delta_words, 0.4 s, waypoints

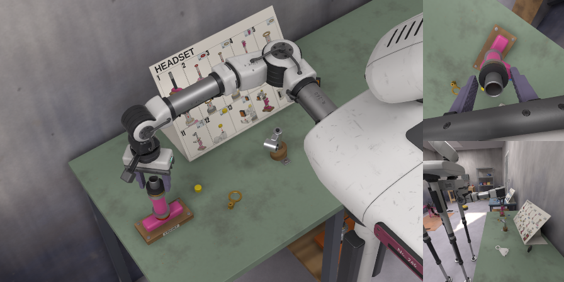R -249 1229 959, 0 100 0, -98 0 22, 54. Base. Camera 1398, -7 75 66, 100 9 0

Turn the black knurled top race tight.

R right 0 ccw 51 B500500500
